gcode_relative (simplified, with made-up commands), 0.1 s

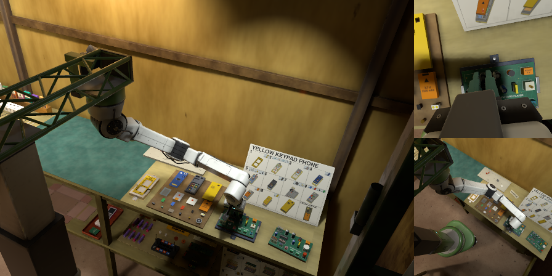R 584 -486 898, 39 3 -92, 8 -100 0, 15. Base. Camera -507 -770 2084, 76 32 -57, 43 -90 7

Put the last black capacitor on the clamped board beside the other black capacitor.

G91 G1 X0.0 Y0.0 Z0.0 A0.0 B0.0 C0.0 S29.7
